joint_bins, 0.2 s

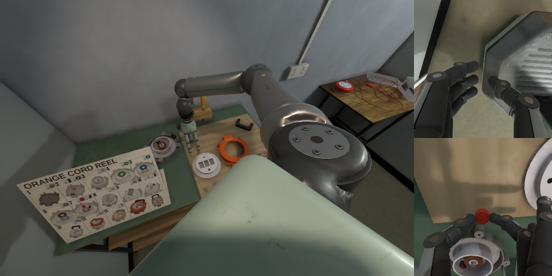R joints 75 52 -94 84 -73 -7 -34, 538 -362 873, 0 0 -100, -90 43 0, 19, tips 0 -20 145, 23 85 143, 0 16 146, -23 80 144. L joints 19 25 -127 49 -1 -18 -146, 121 283 435, 1 -1 -100, 1 -100 1, 13, tips 0 17 145, 23 -15 147, 0 -15 147, -23 -15 147. Torso joints 818. Base. Head -46 52. Camera 106 -55 1538, 43 -44 -79, -72 -70 0

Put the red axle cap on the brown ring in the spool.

131 103 129 107 124 130 132 8 128 128 128 128 128 128 128 128 128 128 128 128 128 128 128 128 128 128 128 28 128 128 128 128 128 128 128 128 128 128 128 128 128 128 128 128 128 128
